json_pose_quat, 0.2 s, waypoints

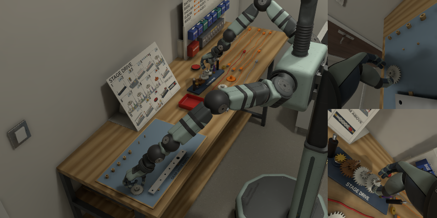R 569 -153 84, 0 0 -100, 99 -17 0, 33, tips 13 16 104, 20 62 105, 5 62 105, -8 34 55. L 450 710 47, 0 0 -100, -82 -57 0, 40, tips 12 -13 104, 20 -65 105, 5 -66 105, -9 -34 55. Base. Camera -241 1445 1203, 46 -64 -62, -84 -53 -7
{"right": {"position": [0.569, -0.153, 0.084], "rotation": [0.002, 0.764, 0.645, 0.001], "gripper": 0.033, "thumb": [0.013, 0.016, 0.104], "index": [0.020, 0.062, 0.105], "middle": [0.005, 0.062, 0.105], "ring": [-0.008, 0.034, 0.055]}, "left": {"position": [0.450, 0.710, 0.047], "rotation": [0.000, -0.887, 0.461, 0.003], "gripper": 0.040, "thumb": [0.012, -0.013, 0.104], "index": [0.020, -0.065, 0.105], "middle": [0.005, -0.066, 0.105], "ring": [-0.009, -0.034, 0.055]}, "base": [0.000, 0.000, 0.000]}

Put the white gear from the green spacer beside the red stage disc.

{"right": {"position": [0.569, -0.153, 0.073], "rotation": [0.001, 0.752, 0.660, 0.001], "gripper": 0.025, "thumb": [0.013, 0.020, 0.104], "index": [0.020, 0.057, 0.105], "middle": [0.005, 0.058, 0.105], "ring": [-0.009, 0.033, 0.055]}, "left": {"position": [0.450, 0.709, 0.047], "ring": [-0.009, -0.034, 0.056]}}
